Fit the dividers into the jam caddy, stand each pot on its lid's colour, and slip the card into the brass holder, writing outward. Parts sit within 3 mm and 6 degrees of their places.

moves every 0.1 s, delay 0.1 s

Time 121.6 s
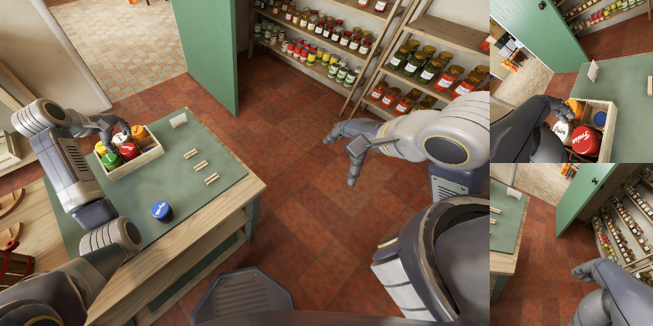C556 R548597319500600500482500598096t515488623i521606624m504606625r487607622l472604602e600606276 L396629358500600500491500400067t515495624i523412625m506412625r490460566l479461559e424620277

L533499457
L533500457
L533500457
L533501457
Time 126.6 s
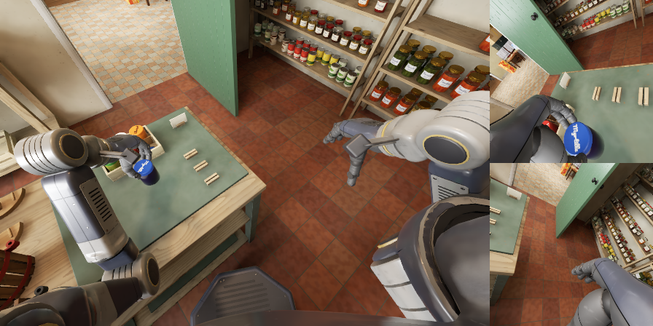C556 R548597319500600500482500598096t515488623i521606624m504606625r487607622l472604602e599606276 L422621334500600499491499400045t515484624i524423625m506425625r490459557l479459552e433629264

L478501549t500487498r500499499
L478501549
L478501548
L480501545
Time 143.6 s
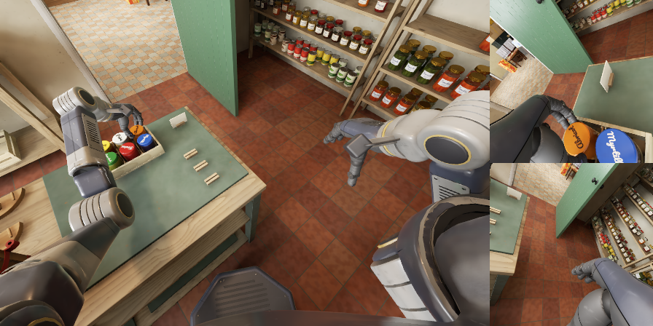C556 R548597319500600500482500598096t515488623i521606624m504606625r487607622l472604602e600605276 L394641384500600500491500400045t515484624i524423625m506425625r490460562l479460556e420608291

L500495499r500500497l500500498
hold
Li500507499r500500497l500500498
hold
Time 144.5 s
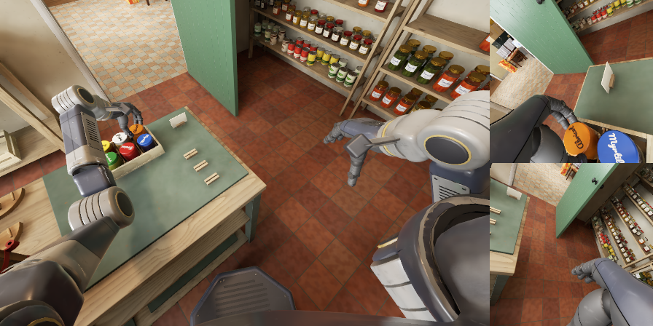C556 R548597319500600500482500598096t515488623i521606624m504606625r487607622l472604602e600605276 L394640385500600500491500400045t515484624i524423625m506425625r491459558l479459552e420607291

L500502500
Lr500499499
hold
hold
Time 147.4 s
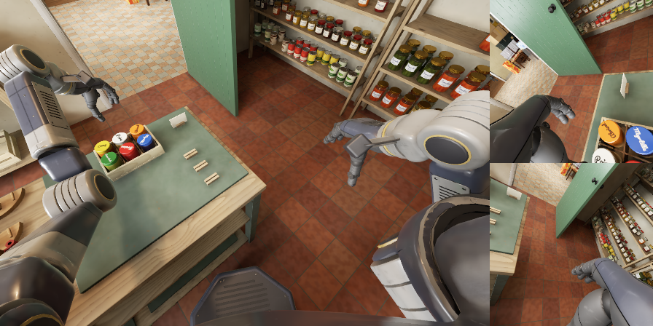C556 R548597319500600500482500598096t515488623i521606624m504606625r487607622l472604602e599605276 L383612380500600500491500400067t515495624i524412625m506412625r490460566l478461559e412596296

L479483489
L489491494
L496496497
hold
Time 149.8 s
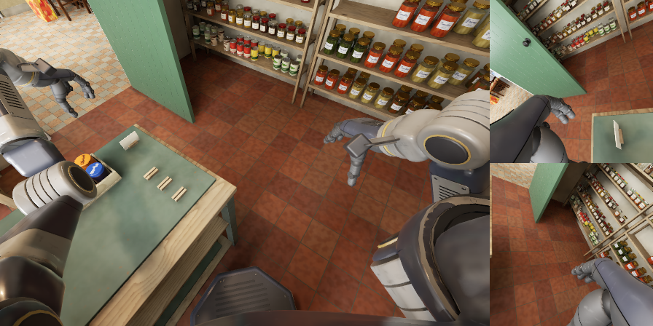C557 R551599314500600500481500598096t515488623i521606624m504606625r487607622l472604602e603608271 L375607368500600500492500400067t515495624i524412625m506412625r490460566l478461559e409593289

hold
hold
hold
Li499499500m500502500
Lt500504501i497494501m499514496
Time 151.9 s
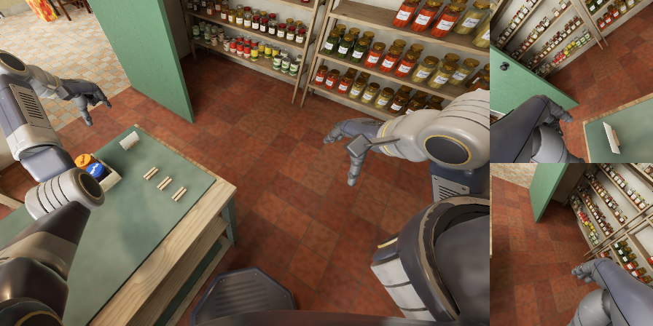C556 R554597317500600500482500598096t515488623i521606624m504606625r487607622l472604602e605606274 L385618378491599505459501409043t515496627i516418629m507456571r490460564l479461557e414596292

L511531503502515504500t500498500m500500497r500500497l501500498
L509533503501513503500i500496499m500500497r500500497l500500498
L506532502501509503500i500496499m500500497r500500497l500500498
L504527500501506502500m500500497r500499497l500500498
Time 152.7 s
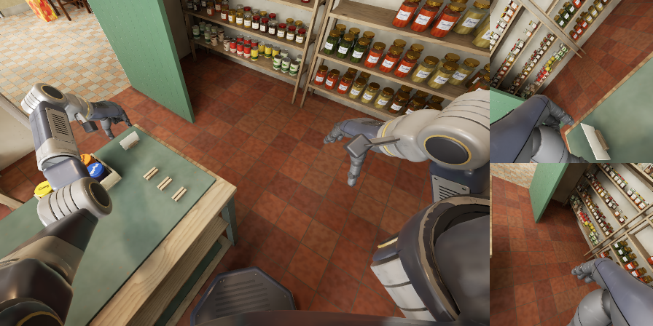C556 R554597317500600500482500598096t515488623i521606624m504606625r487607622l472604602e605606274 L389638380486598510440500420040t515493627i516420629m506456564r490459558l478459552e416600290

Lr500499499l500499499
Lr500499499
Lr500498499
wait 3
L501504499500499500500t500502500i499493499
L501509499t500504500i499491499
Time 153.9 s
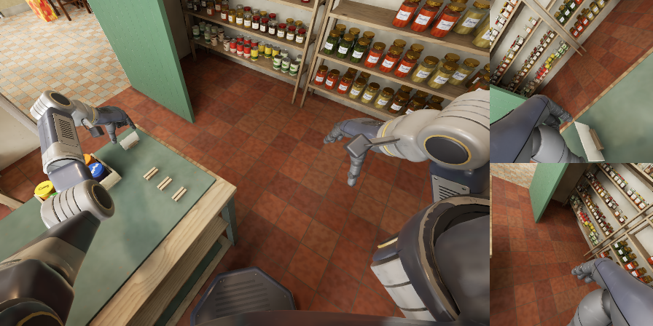C556 R554597317500600500482500598096t515488623i521606624m504606625r487607622l472604602e605606274 L390645380486598510442500418050t515499626i515411628m506455563r490457556l478458551e417602290

L500506499t500502499r500501501
Lt500501500i500497499m500501501r500501501l501501501
Lm500501501
Lt500501500i500496499m500500502r500500501l500500501
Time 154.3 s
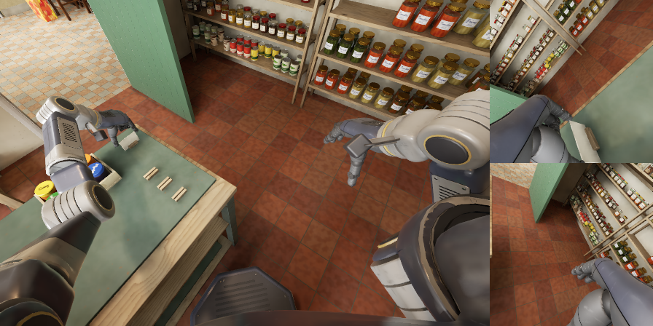C556 R554597317500600500482500598096t515488623i521606624m504606625r487607622l472604602e605606274 L390648380486598510442500418052t515501626i515412628m506456564r490458557l479459552e417602289

Lm500500501
Lm500500501r500500501
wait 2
Lt500502498i500491497m500501509r500502508l501502507
Li500491497
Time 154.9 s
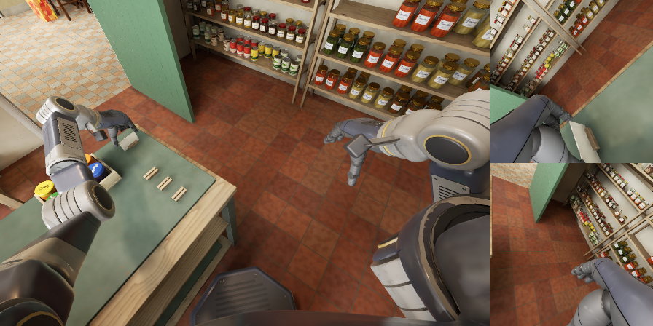C556 R554597317500600500482500598096t515488623i521606624m504606625r487607622l472604602e605606274 L390648380486598510442500418052t515502626i515412628m506456566r490458559l478459553e417602289

Lt500501499
Lt500497500i500494498
Lt500495500i500495498
Lt500496500i500495498
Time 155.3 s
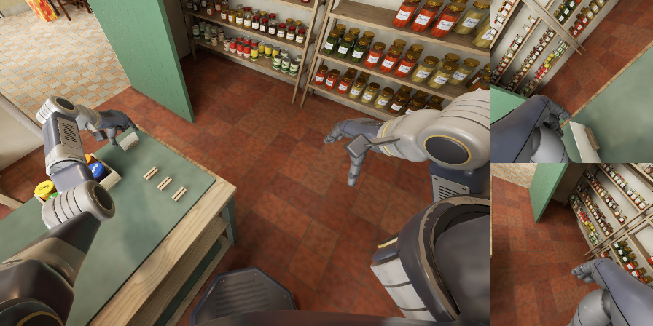C556 R554597317500600500482500598096t515488623i521606624m504606625r487607622l472604602e605606274 L390648380486598510442500418053t515500625i515407627m506457574r490460566l479461560e417602289

Lt500497500i500491498
Lt500496500
hold
Lt500497500
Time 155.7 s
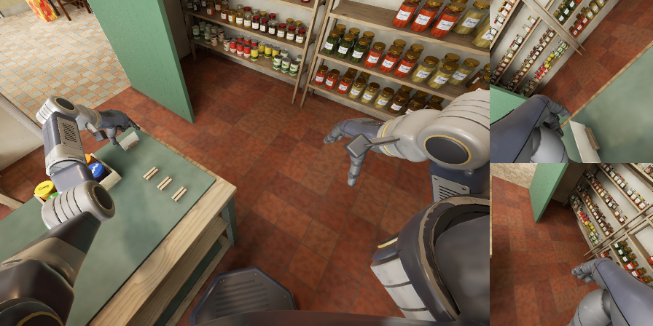C556 R554597317500600500482500598096t515488623i521606624m504606625r487607622l472604602e605606274 L390648380486598510442500418053t515496625i515400626m506457574r490460566l479461560e417602289

Lt500497500
Lt500496500
hold
Lt500497500
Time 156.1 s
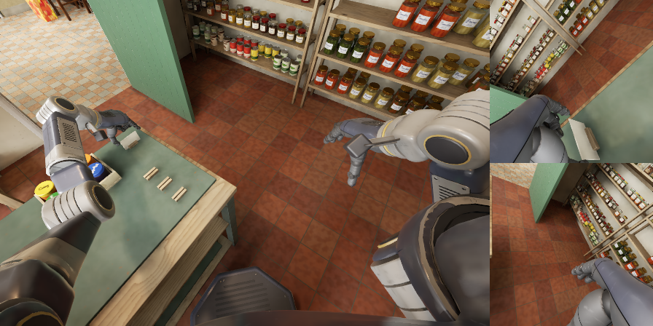C556 R554597317500600500482500598096t515488623i521606624m504606625r487607622l472604602e605606274 L390648380486598510442500418049t515492625i515399625m506457574r490460566l479461560e417602289

Lt500497500
hold
Lt500497500
Lt500497500
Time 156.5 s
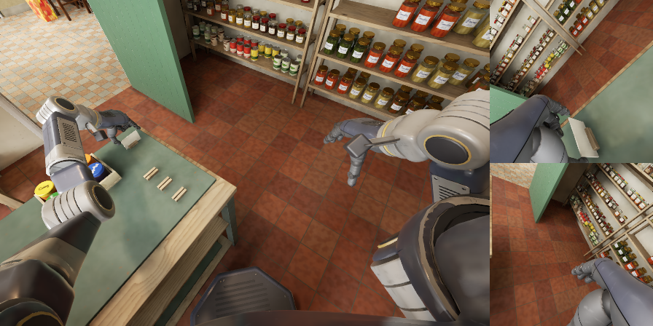C556 R554597317500600500482500598096t515488623i521606624m504606625r487607622l472604602e605606274 L390648380486598510442500418046t515489625i515399625m506457574r490460566l479461560e417602289

hold
Lt500498500
Lt500498500
hold
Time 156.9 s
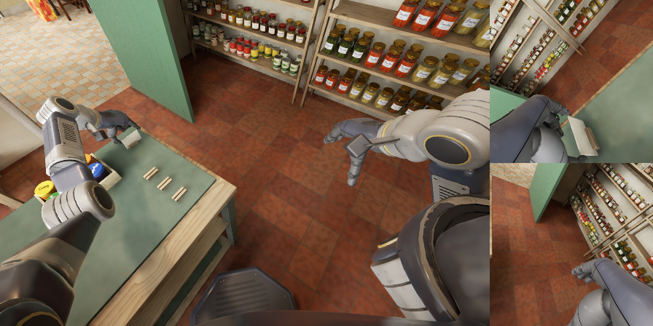C556 R554597317500600500482500598096t515488623i521606624m504606625r487607622l472604602e605606274 L390648380486598510442500418044t515487625i515399625m506457574r490460566l479461560e417602289

Lt500502500i500501501
Lt500497499i500506501m500500498r500500498l500500498
Lt500498500i500504500m500499500r500500499l500499500
Li500504500r500500501l500500501
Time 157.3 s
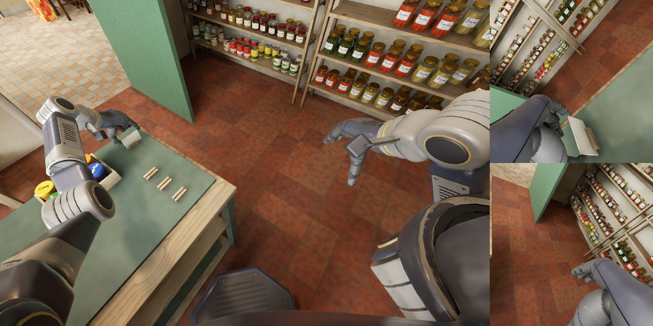C556 R554597317500600500482500598096t515488623i521606624m504606625r487607622l472604602e605606274 L390648380486598510442500418041t515485624i515402626m506457573r490460565l479461559e417602289

Lt499500500i500502501r500500501l500500501
Lt500496499i500505501m500500497r500500498l500500498
L501497499
L501493499t501496500i500504501m500500497r500500497l501500497
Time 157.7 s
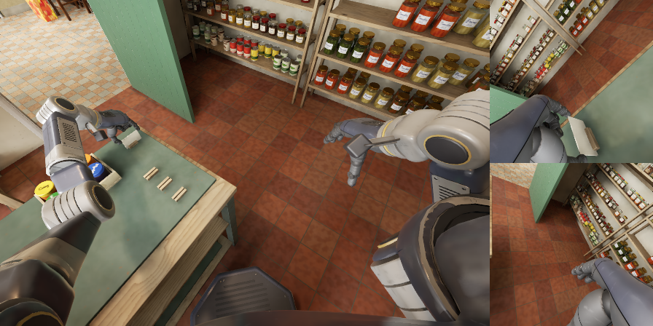C556 R554597317500600500482500598096t515488623i521606624m504606625r487607622l472604602e605606274 L390647380486598510442500418041t515486624i515404626m506456572r490460564l478461558e417602289

L500487499t501495500m500500497r500500497l501499497
L500478499i500504501m500500497r500500497
L500476498t500496500m500500497l500500498
L500480499m500500497r500499498l500500498
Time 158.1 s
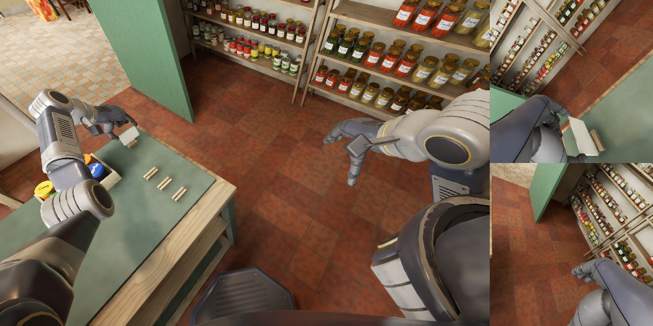C556 R554597317500600500482500598096t515488623i521606624m504606625r487607622l472604602e605606274 L390640380486598510442500418040t516485624i515403626m506456568r490460561l479460555e417601290

L500487499
L500494499
hold
hold
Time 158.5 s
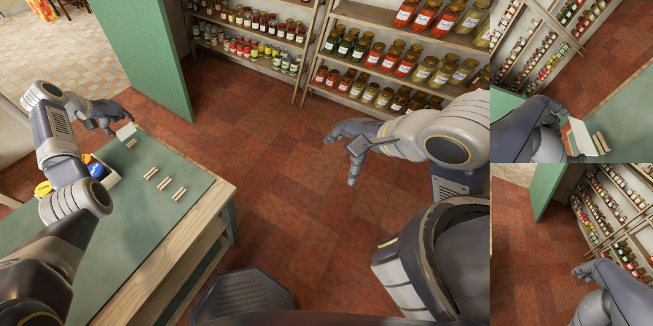C556 R554597317500600500482500598096t515488623i521606624m504606625r487607622l472604602e605606274 L390636380486598510442500418040t515485624i515404626m506456566r490459560l479460554e417600291

L500493499
L498485497
L492477491
L483474484499500499500
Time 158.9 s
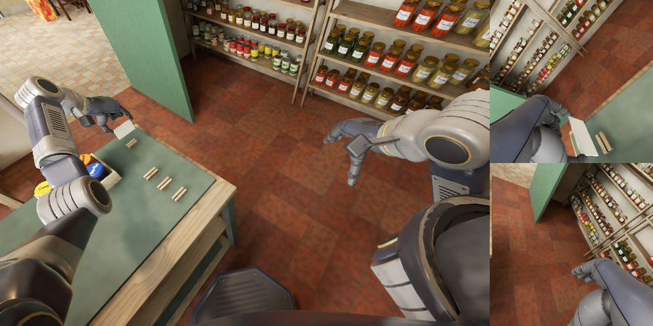C556 R554597317500600500482500598096t515488623i521606624m504606625r487607622l472604602e605606274 L388631378485598510442500418040t515485625i515404626m506456566r490459560l479460554e416599291

L473481475498500499500
L464492468497500499500
L461499465497501499500
L461499464497501499500
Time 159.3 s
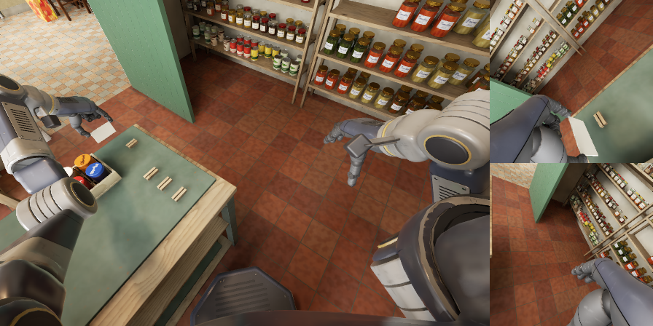C557 R551599314500600500481500598096t515488623i521606624m504606625r487607622l472604602e602608271 L370628361487599506443498418040t515485625i515404626m506456566r490459560l479460554e405599282

L462499464497501499500
L462499465497501500500
L462499465497501500500
L463501466497501500500
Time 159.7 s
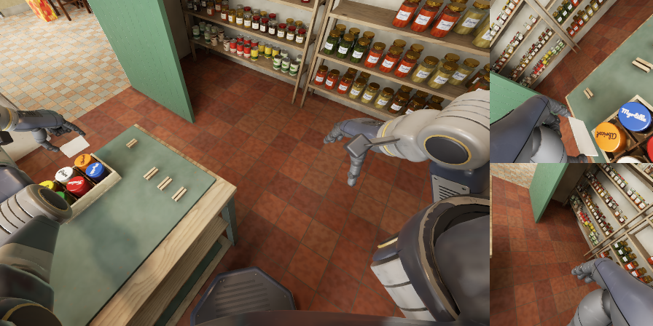C556 R554597317500600500482500598096t515488623i521606624m504606625r487607622l472604602e605606274 L359626353488599503441495420040t515485625i515404626m506456566r490459560l479460554e401595283

L469509471497501499500
L478517478
L489519487499500500500
L498515495
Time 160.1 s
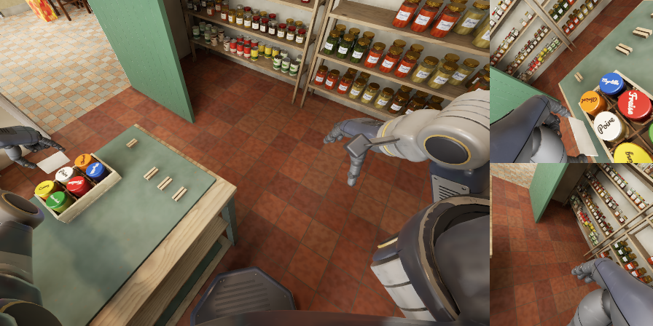C556 R554597318500600500482500598096t515488623i521606624m504606625r487607622l472604602e606606274 L347631341489599500440493420040t515485625i515404626m506456566r490459560l479460554e393591278

L501508499
hold
hold
L501499499
hold
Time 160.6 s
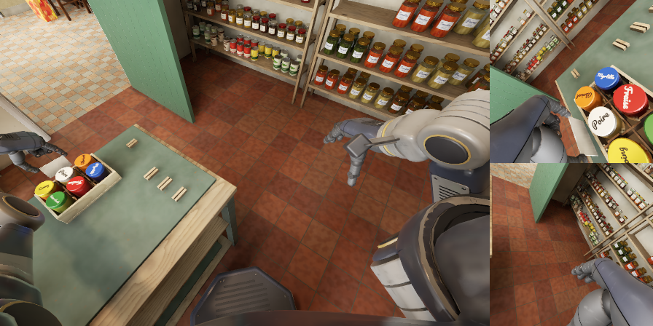C556 R554597317500600500482500598096t515488623i521606624m504606625r487607622l472604602e605606274 L347635341489599499440493420040t515485625i515404626m506456566r490459560l479460554e393592277

hold
hold
L502499499
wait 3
L501501500
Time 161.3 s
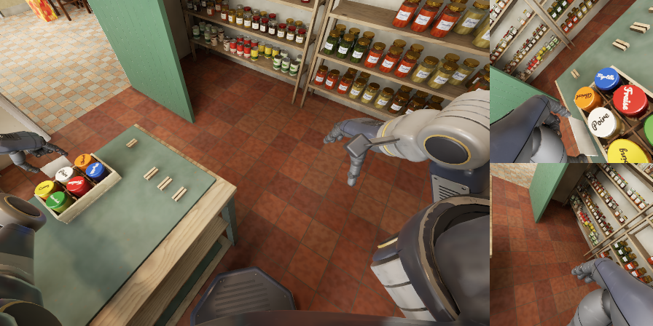C556 R554597318500600500482500598096t515488623i521606624m504606625r487607622l472604602e605606274 L347635341489599499440493420040t515485625i515404626m506456566r490459560l479460554e394592277

L501503500499500500500
L502503499
L503503498
L504503497
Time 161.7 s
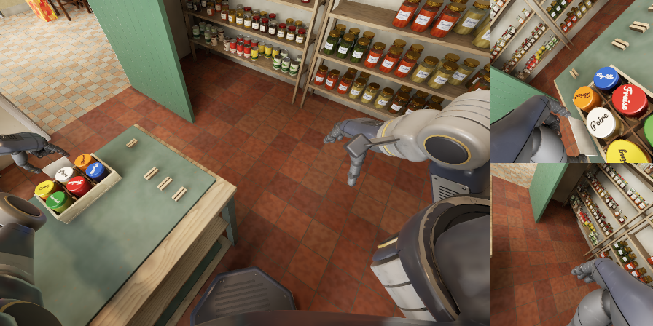C556 R554597318500600500482500598096t515488623i521606624m504606625r487607622l472604602e606606274 L348636341489599498440492420040t515485625i515404626m506456566r490459560l479460554e394593277

L503502497
L502501498
L501502499
L501502500500499499500
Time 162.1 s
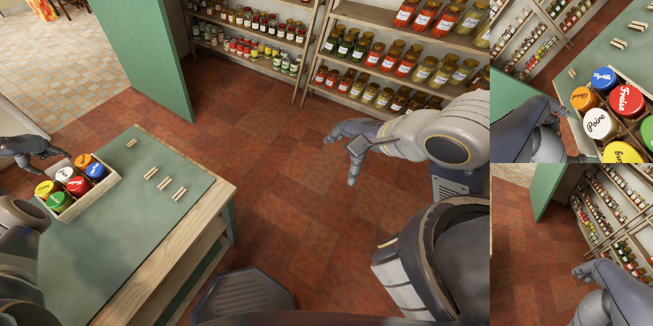C556 R554597318500600500482500598096t515488623i521606624m504606625r487607622l472604602e605606274 L348637340489599498440492420040t515485625i515404626m506456566r490459560l479460554e395594277

L502502500500498499500
L502501500501497500500
L501500499501497500500
L501501499501498500500
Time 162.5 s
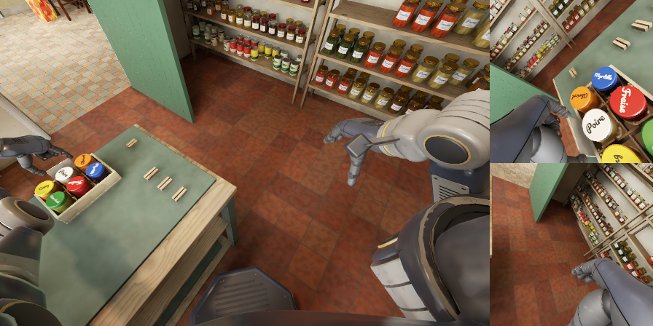C556 R554597317500600500482500598096t515488623i521606624m504606625r487607622l472604602e606606274 L349638341490599499443493418040t515485625i515404626m506456566r490459560l479460554e395596277

L501503499
L501504498501500500500
L500504498502501499500
hold
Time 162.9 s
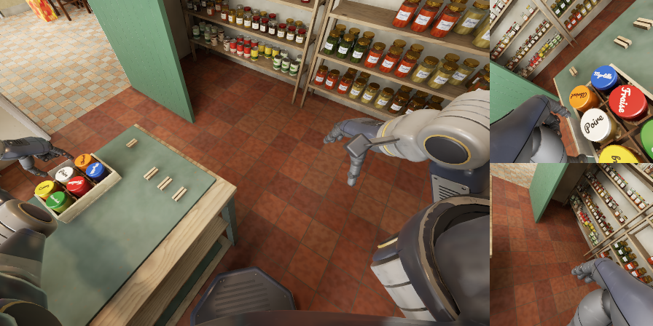C556 R554597318500600500482500598096t515488623i521606624m504606625r487607622l472604602e605606274 L349640341490600500443495418041t515486625i515404626m506456566r490459560l479460554e396597276

hold
hold
L501500498502501500500
L500502497503501500500
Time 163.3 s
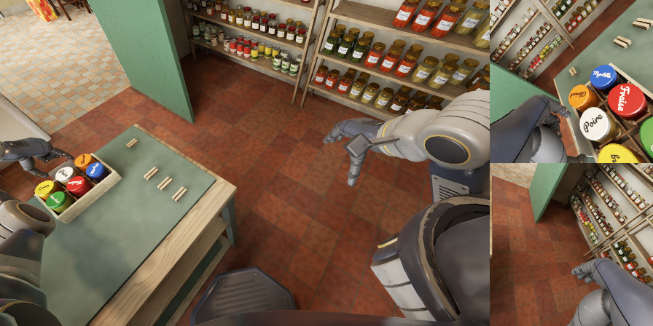C556 R554597318500600500482500598096t515488623i521606624m504606625r487607622l472604602e606606274 L349641341491600501443496418041t515486625i515404626m506456566r490459560l479460554e396597276

L499503497503500499500
L500504497503500499500
L500506497503500499500
L500506498502500500500
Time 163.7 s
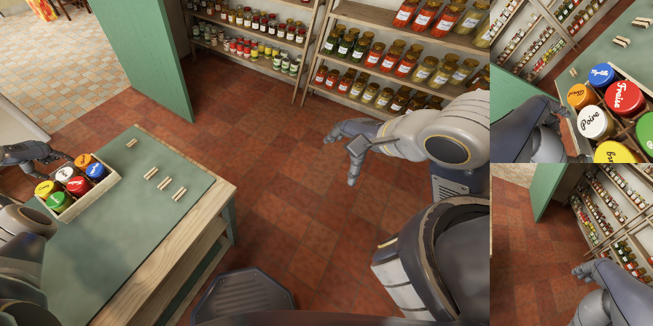C556 R554597318500600500482500598096t515488623i521606624m504606625r487607622l472604602e606606274 L348643340492599506442501418041t515486625i515404626m506456566r490459560l479460554e396599274

L501505499
L501503499
L501501499
hold
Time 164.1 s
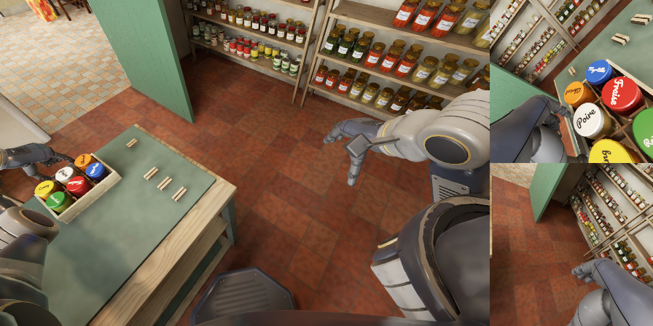C556 R554597318500600500482500598096t515488623i521606624m504606625r487607622l472604602e606606274 L348645340492599507442501418041t515486625i515404626m506456566r490459560l479460554e396600274

hold
Lt501498500i500502500
Lt500501500i500501500
L501498499t500502500i500499500
L501497499t500503500i500497500
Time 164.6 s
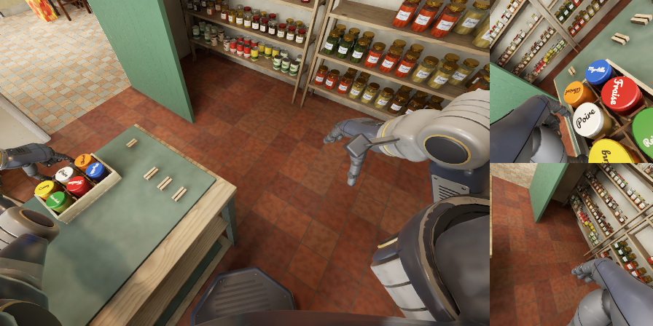C556 R554597318500600500482500598096t515488623i521606624m504606625r487607622l472604602e605606274 L348645340492599507442501418042t515487625i515403626m506456566r490459560l479460554e396600274

L501495499t500504500i500496499
L501493499t500510500i500496499m500500502r500500502l500500502
L500489499t500514500m500501505r500500503l500500503
L500485499i500499500m500500506r500500503l500500503
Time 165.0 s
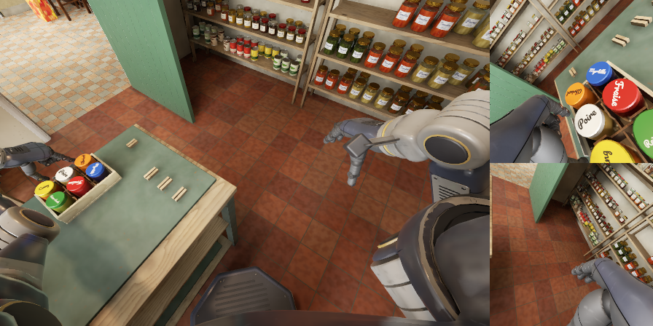C556 R554597318500600500482500598096t515488623i521606624m504606625r487607622l472604602e605606274 L348642339492599507442501418050t515494625i515400626m506456567r490459561l479460555e396599274

L501484499t500507500i500502500m500500505r500500503
L501484499i500504500l500500502
L501478499m500500502r500500502
L501470499r500500502
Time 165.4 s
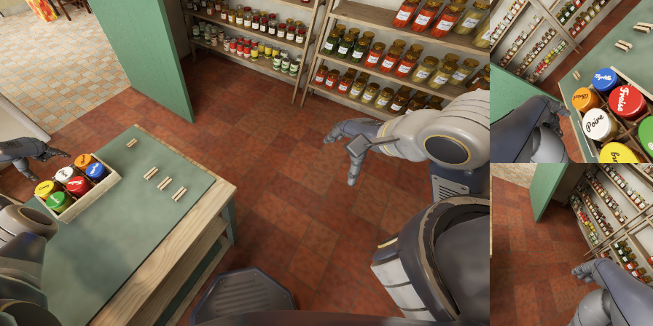C556 R554597318500600500482500598096t515488623i521606624m504606625r487607622l472604602e605606274 L348637339492599507442501418059t515503625i515402626m506456573r490459564l478460557e396598275

L504464497l500500501
L508462495
L512465493
L513470492l501501501
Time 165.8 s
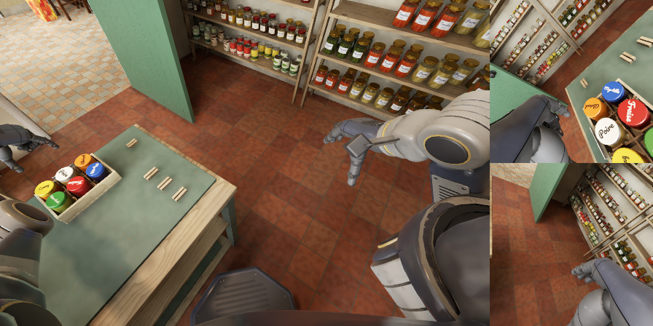C556 R554597318500600500482500598096t515488623i521606624m504606625r487607622l472604602e606606274 L350622339491599507442501418059t515503625i515403625m506456574r490459566l478460559e395596276

L511479492500500500500
L508487494
L505494497
hold
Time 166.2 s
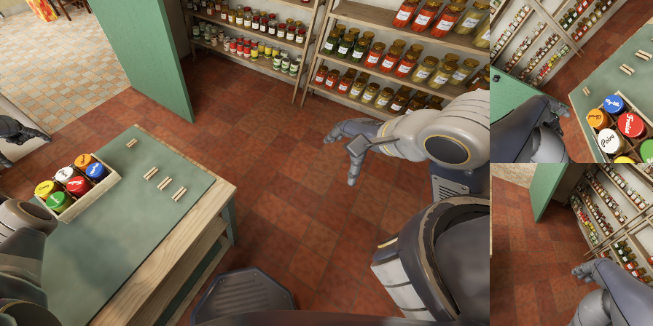C556 R554597318500600500482500598096t515488623i521606624m504606625r487607622l472604602e605606274 L354612336491599507442501418059t515503625i515403625m506456574r490459566l479461560e396597277

hold
hold
hold
hold
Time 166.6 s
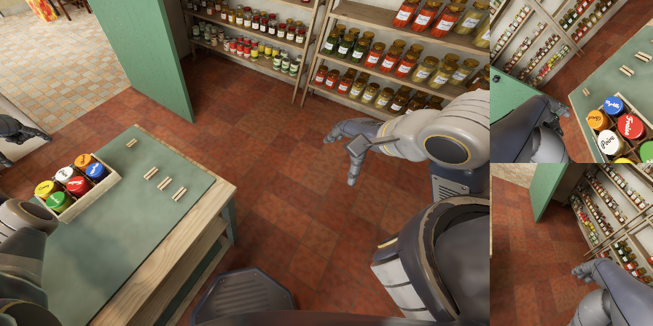C556 R554597318500600500482500598096t515488623i521606624m504606625r487607622l472604602e605606274 L355612336491599507442501418059t515503625i515403625m506456574r490459566l479461560e396597277

hold
hold
hold
hold
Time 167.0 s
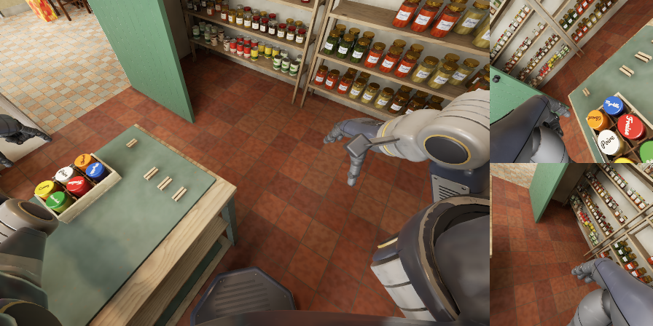C556 R554597318500600500482500598096t515488623i521606624m504606625r487607622l472604602e605606274 L355612336491599507442501418059t515503625i515403625m506456574r490459566l479461560e396597277

done
